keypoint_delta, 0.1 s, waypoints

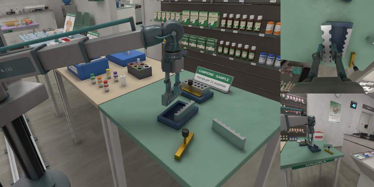R 101 373 705, 0 100 0, 79 0 -62, 22. Base. Camera 1340, -3 48 88, 100 7 0

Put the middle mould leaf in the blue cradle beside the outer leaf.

R512496464517500488483500512 B500500500
